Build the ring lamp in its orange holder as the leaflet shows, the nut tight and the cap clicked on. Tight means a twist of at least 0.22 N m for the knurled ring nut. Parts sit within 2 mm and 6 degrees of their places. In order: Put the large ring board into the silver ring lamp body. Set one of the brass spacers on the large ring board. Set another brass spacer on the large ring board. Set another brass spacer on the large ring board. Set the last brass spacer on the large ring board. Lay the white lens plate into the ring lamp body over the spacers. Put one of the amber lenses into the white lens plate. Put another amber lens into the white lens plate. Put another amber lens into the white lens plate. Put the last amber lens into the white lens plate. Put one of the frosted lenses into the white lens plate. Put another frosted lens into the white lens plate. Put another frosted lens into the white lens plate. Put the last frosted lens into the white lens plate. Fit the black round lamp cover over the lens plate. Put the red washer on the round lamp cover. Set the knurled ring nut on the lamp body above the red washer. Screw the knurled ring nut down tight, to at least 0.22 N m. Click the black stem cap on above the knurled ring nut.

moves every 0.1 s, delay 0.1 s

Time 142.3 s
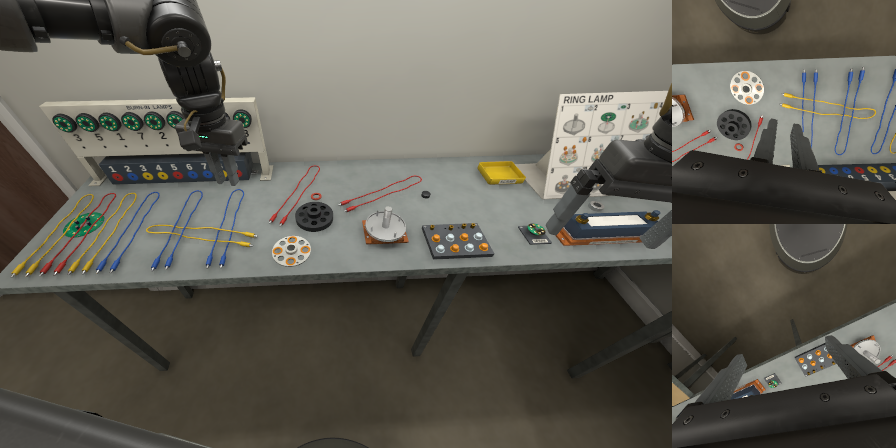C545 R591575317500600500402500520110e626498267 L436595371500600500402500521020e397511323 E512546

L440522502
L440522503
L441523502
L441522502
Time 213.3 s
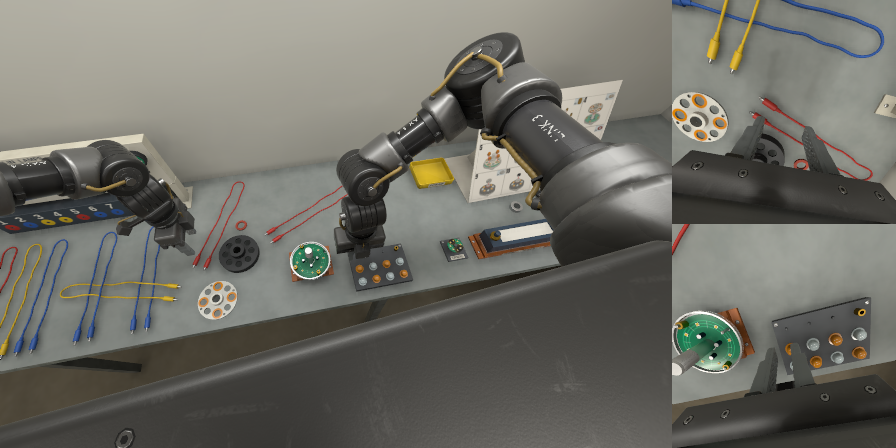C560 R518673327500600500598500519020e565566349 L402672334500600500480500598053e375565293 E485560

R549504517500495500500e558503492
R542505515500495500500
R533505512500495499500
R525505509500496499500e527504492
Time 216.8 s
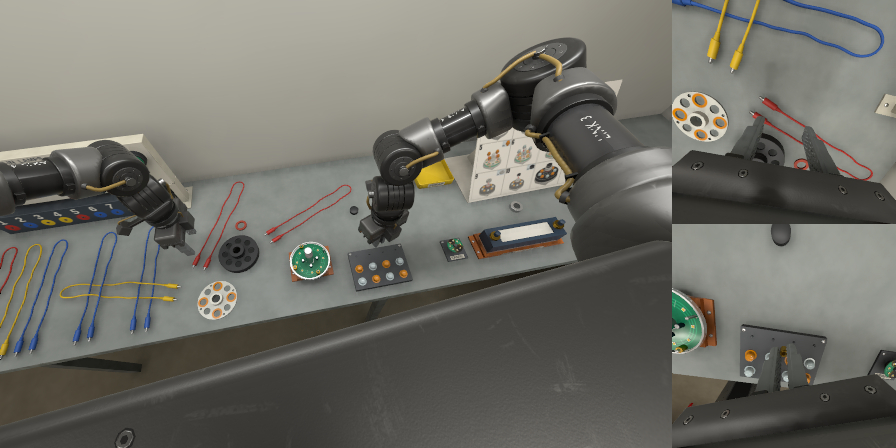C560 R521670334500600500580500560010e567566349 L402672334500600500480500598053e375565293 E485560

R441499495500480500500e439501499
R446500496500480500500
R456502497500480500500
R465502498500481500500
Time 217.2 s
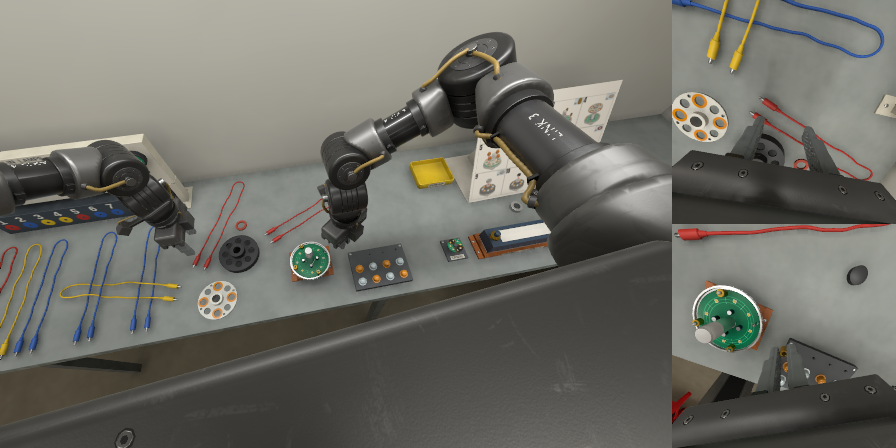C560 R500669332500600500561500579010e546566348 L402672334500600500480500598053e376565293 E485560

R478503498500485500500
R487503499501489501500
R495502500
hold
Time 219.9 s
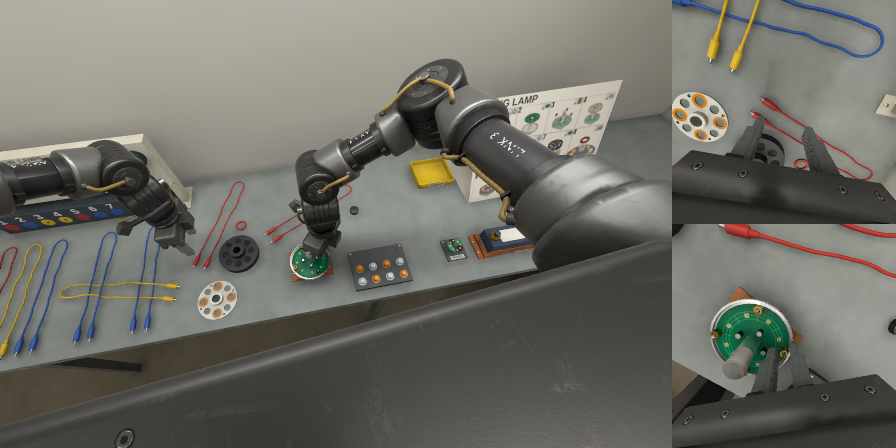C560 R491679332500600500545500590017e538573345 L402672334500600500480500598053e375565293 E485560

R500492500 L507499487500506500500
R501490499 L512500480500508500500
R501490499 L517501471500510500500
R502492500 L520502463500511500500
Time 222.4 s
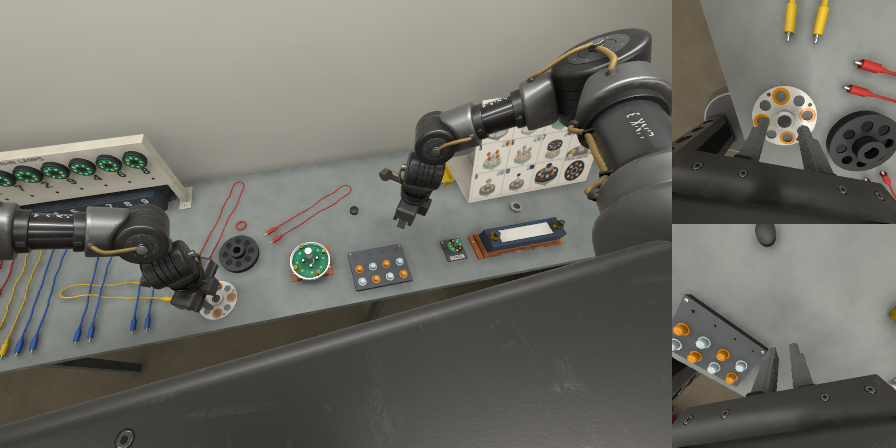C560 R546672350500600500545500590017e592562345 L422679300500600500518500598042e373573289 E485560

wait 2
L500506500500501500500
L499513500500502500500
L499516500
L499514500
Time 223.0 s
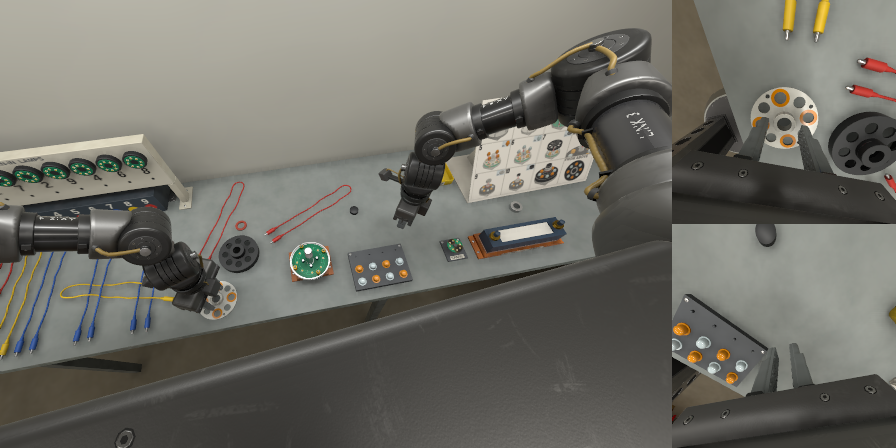C560 R545672350500600500545500590017e592562345 L421683300500600500520500598042e374575289 E485560

L500509500
hold
hold
L500499500500500500484
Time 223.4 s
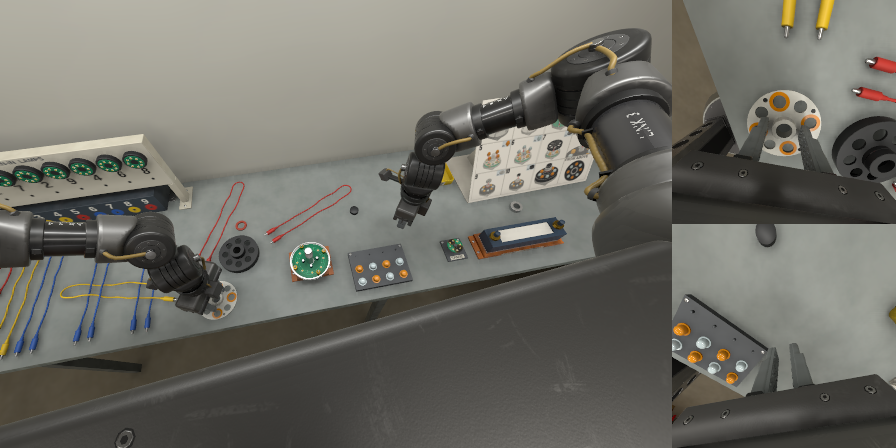C560 R545672350500600500545500590017e592562345 L421685300500600500520500598042e374577288 E485560

hold
hold
hold
L500499500
L500493500
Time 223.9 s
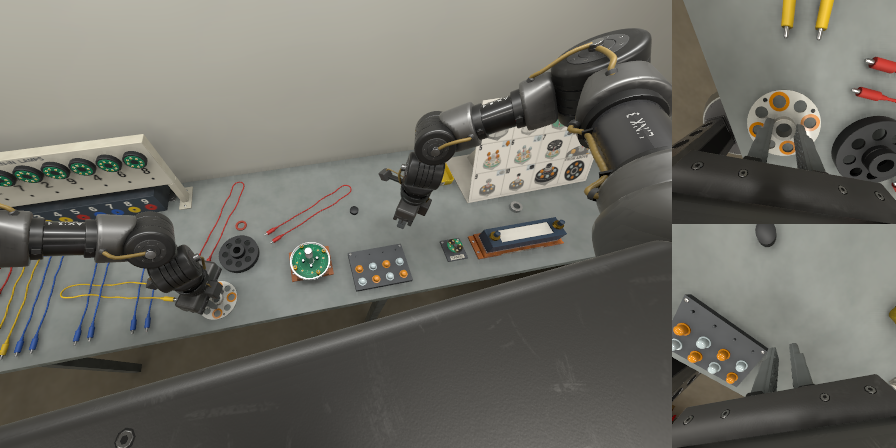C560 R545672350500600500545500590017e592562345 L421685300500600500520500598029e374577289 E485560

L500485500
L501474500
L503468501
L510470504e504478511
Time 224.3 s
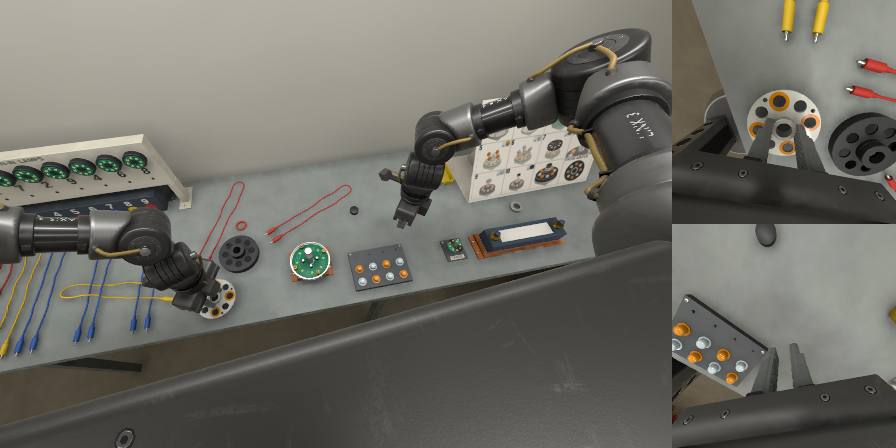C560 R546672350500600500545500590017e592562345 L422678300500600500520500598029e373571289 E485560

L517477507
L526483511
L534485514
L543487518
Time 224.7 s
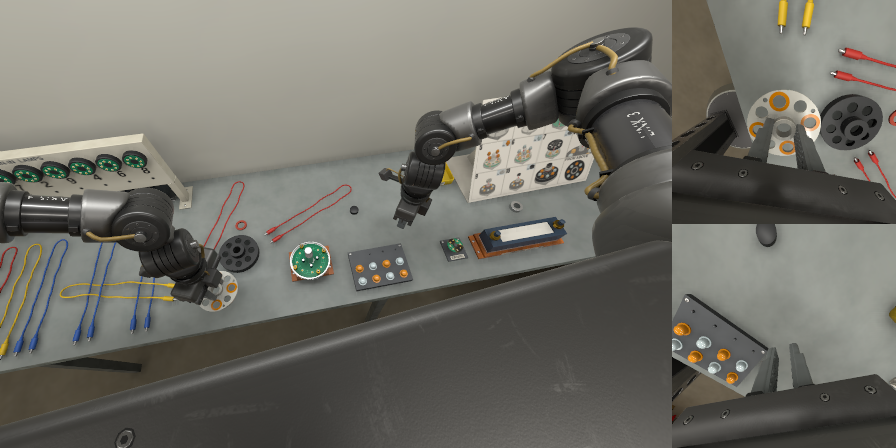C560 R546671350500600500545500590017e592562345 L429669303500600500520500598029e380566296 E485560

L549487521
L554487522e549493529
L555488523e553492527
L556489523
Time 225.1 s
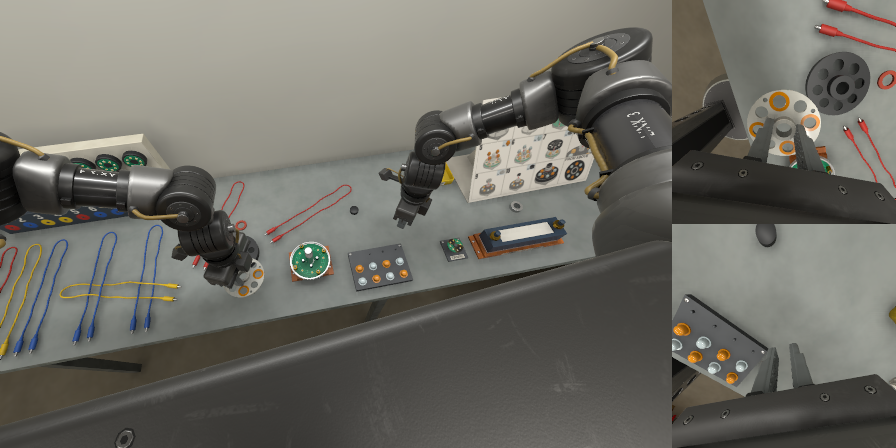C560 R545671350500600500545500590017e592562345 L448664311500600500520500598029e398564307 E485560

L555492522
L552494522
L548496520
L540498517
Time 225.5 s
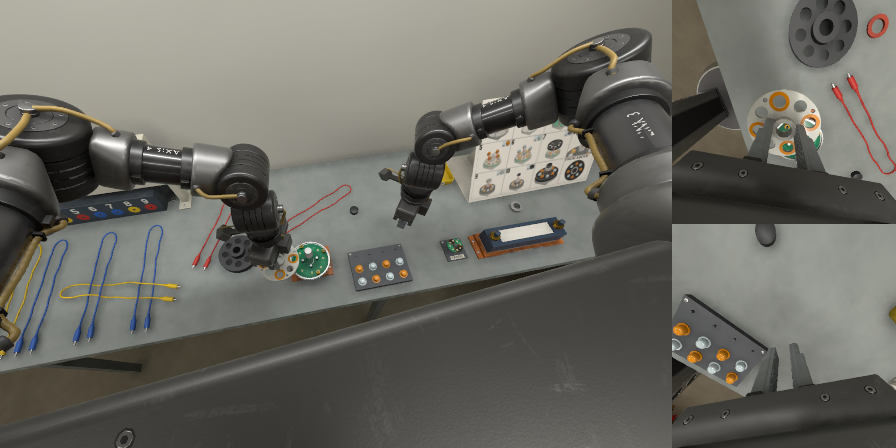C560 R545672350500600500545500590017e592562345 L468661320500600500520501598029e418564313 E485560

L533499513
L523499509
L515499506
L507500503
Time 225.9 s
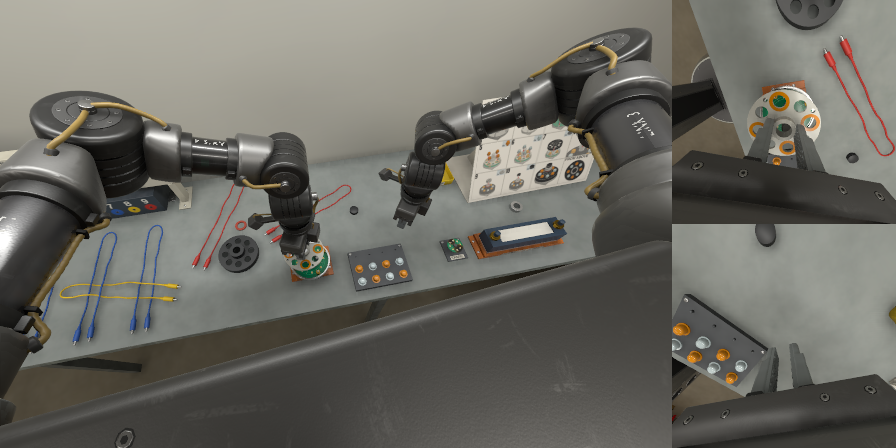C560 R545672350500600500545500590017e592562344 L480661325500600500520500598029e428564315 E485560

L503500501
hold
hold
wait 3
L499504501
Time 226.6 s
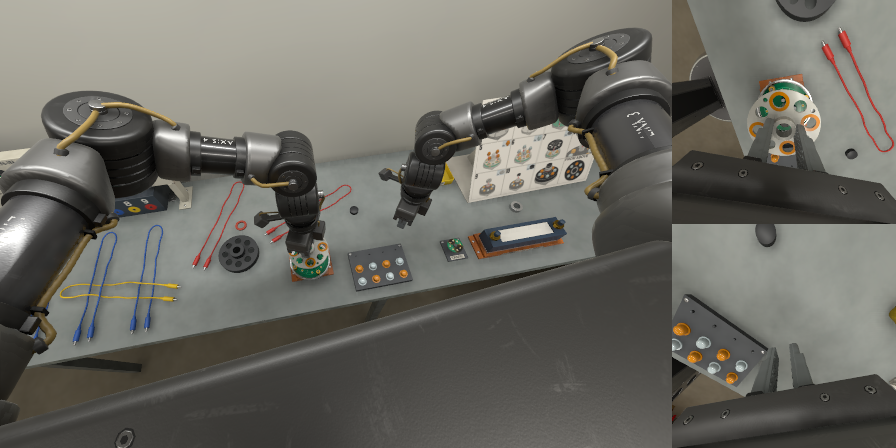C560 R545672350500600500545500590017e592562345 L482661325500600500520500598029e429565315 E485560

L498510502
L499517501e504508499
L500522500
L500526499
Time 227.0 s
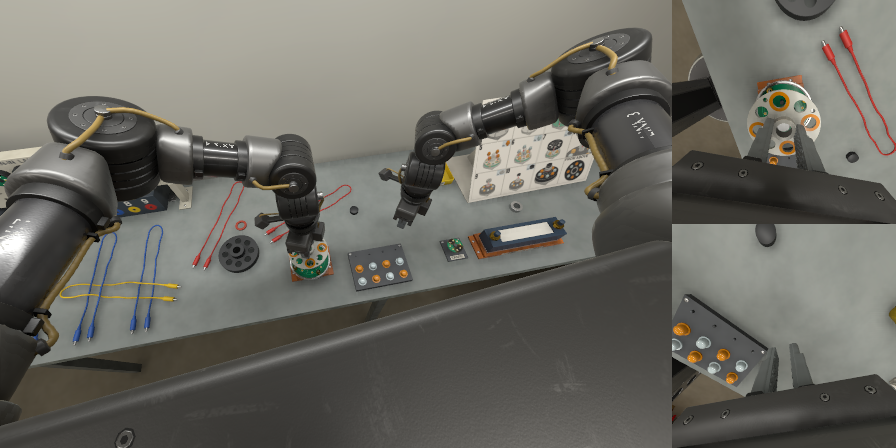C560 R545671350500600500545500590017e592562345 L481667326500600500520500598029e430567314 E485560

L500526500
L499521500
L499514500
hold
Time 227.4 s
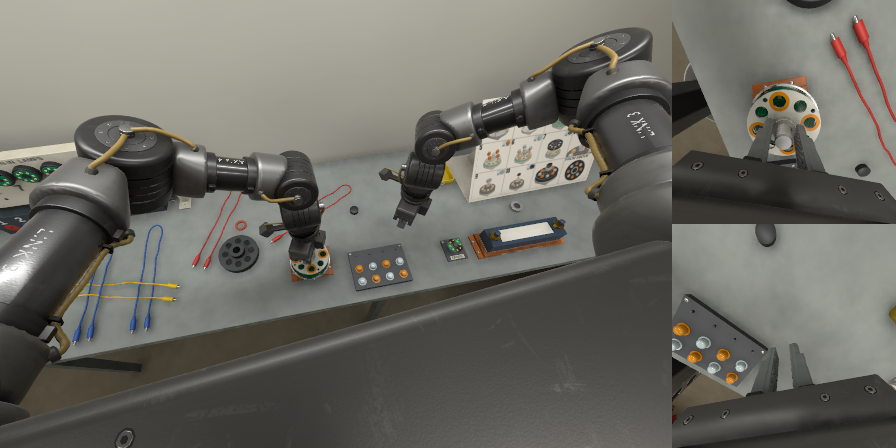C560 R545671350500600500545500590017e592562344 L481674326500600500520500598029e431573313 E485560

L500502500
hold
hold
L500500500500500500510
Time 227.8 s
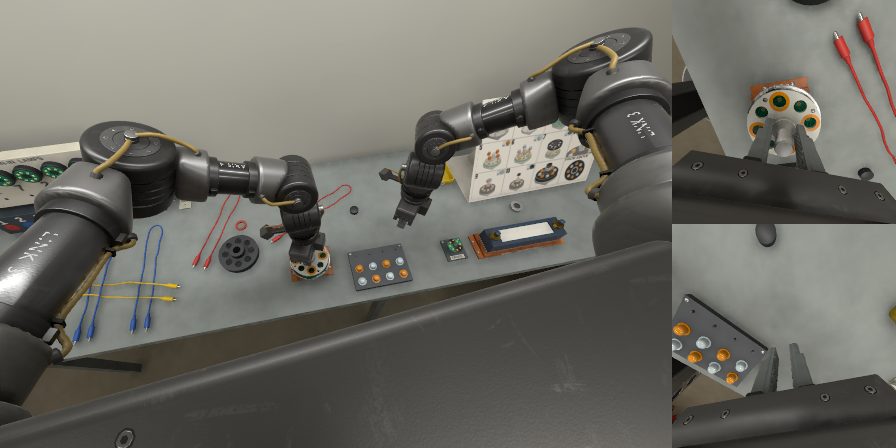C560 R545671350500600500545500590017e592562345 L481675326500600500520500598029e431574313 E485560

L500500500501500500509
hold
L500500500500500500500
R500500498500501500500 L500499500
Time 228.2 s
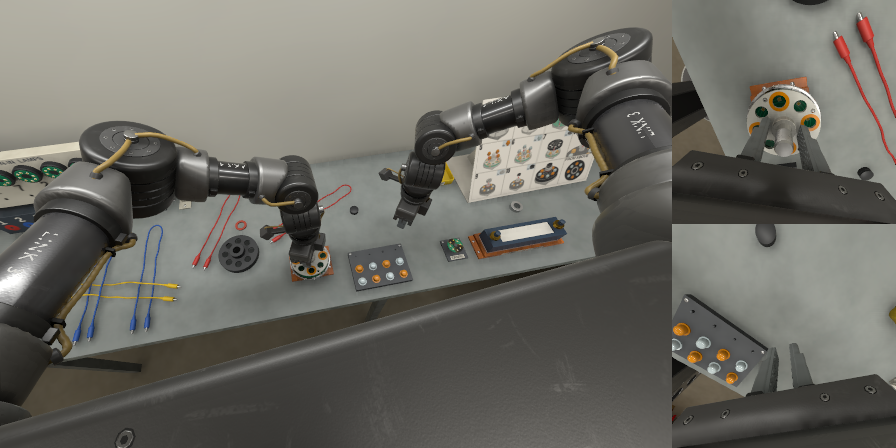C560 R545671350500600500545500590017e592562345 L481675326500600500520500598038e431574313 E485560

R500499496500503500500 L500496500
R500499491500507500509 L500491500
R500499485500511500500 L500486500
R499499476500514500500 L498480498
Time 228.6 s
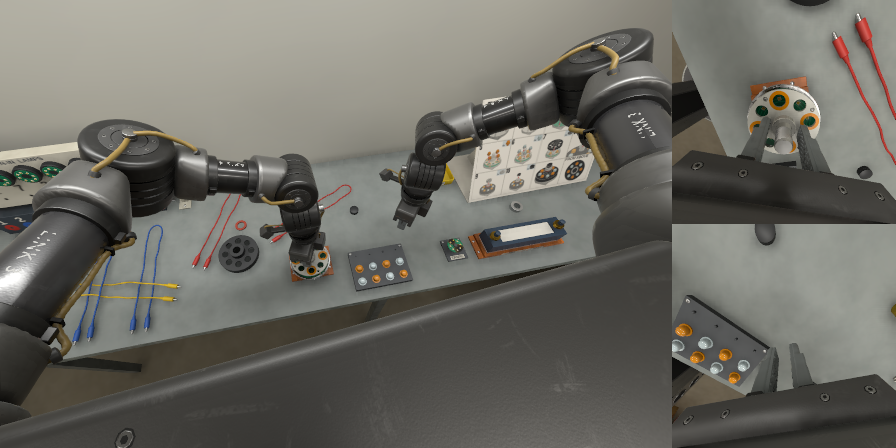C560 R546671348500600500550500587017e593563344 L481673326500600500520500598038e431572313 E485560

R499500468500516500500 L494472495
R499501461500517500500 L488472492
R499503456500516500500 L480483487
R499504455499516500500 L472494482e469493497
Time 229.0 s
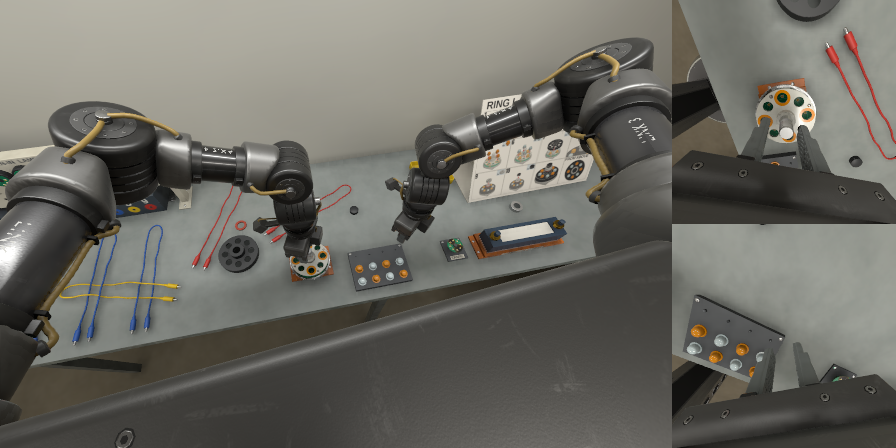C560 R545671336500600500567500574026e594566343 L478664324500600500520500598038e424566314 E485560

R499506458499516500500 L463502476e463498494
R499506466500516500500 L457504473e457500491
R499507474500516500500 L452506469e452504487
R500506483500513500500 L450506468e450503484
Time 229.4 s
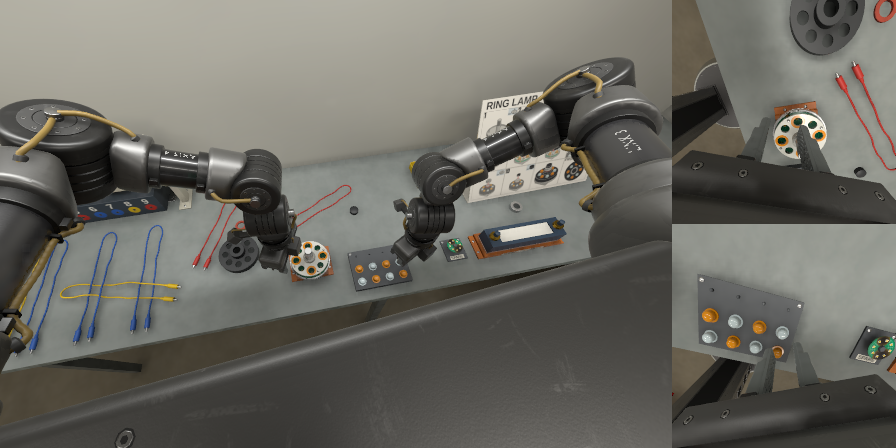C560 R545674320500600500581500558026e593572342 L464664315500600500520500598038e408566311 E485560

R500506491500508500500 L449506467e450502481
R500504496 L449506467
L449506466
L450505467
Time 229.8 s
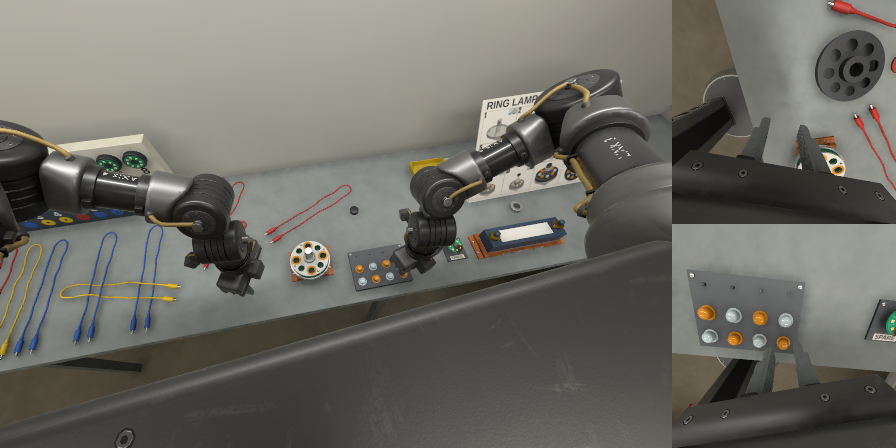C560 R545676317500600500587500550026e592574342 L444667302500600500520500598038e389567302 E485560

L450505467
R500500500 L453506470
L458506473e460500465
L467506478e469499471
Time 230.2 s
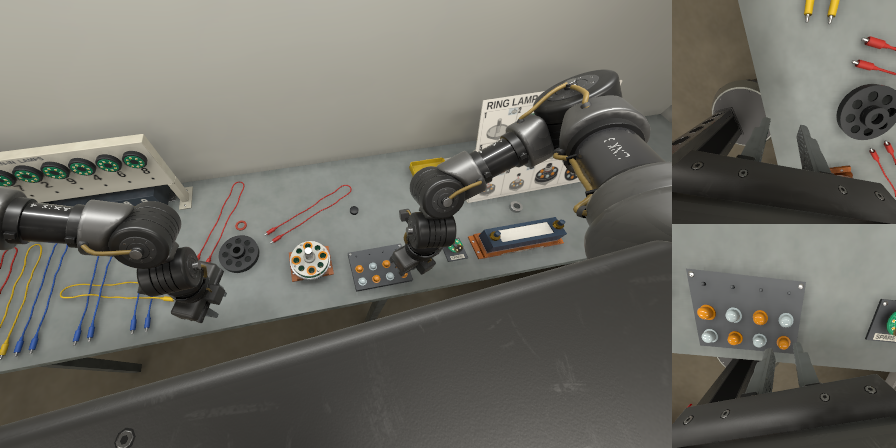C560 R545676317500600500587500550026e593574342 L426669290500600500520500598038e371568288 E485560

L475505483
L484505489
L490505494
L495504497
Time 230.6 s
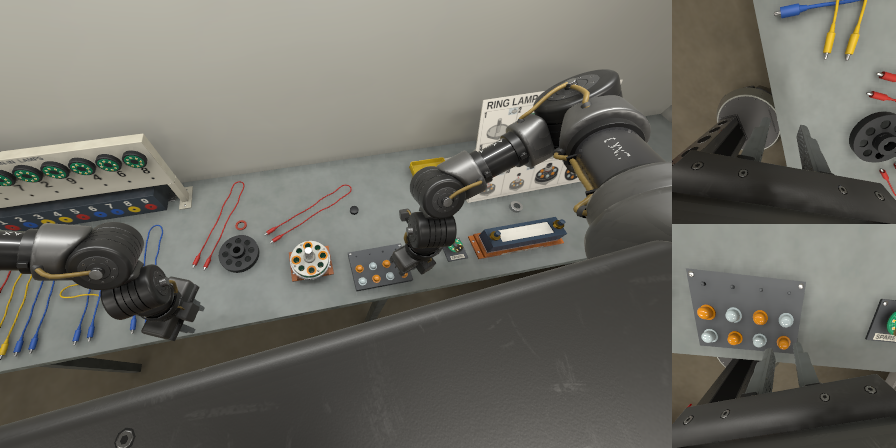C560 R545676317500600500587500550026e593574342 L417671284500600500520500598038e364569281 E485560

hold
hold
hold
hold
hold
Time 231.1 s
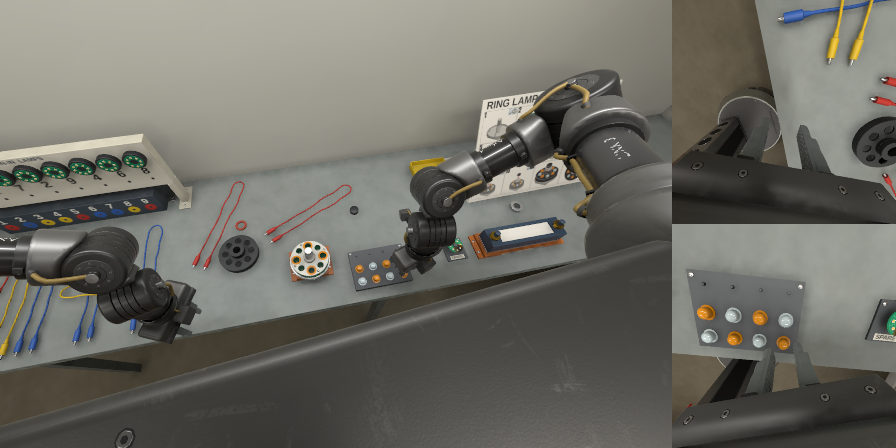C560 R545676317500600500587500550026e593574342 L416671283500600500520500598038e364569280 E485560

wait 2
R500507499
R500515498
R501518498
R501516499e498508498
R500509500e498504499
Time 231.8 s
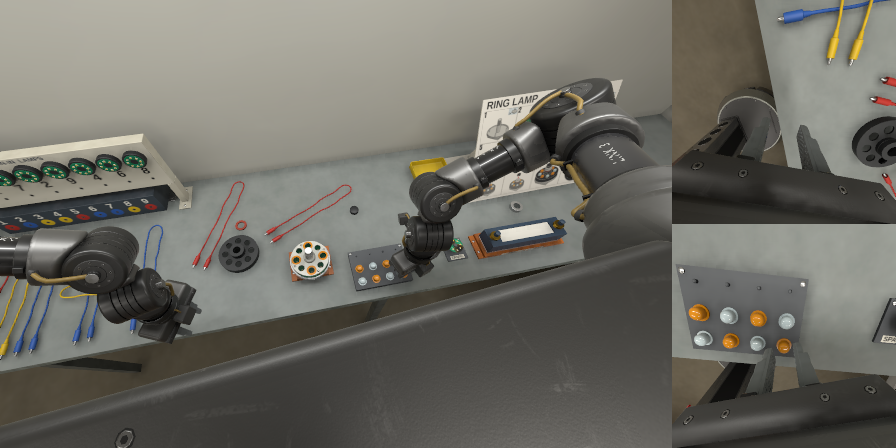C560 R545681317500600500587500550026e592578341 L416671283500600500520500598038e364569280 E485560

R500504500 L500500500
hold
R500500500500500500487
R500500500
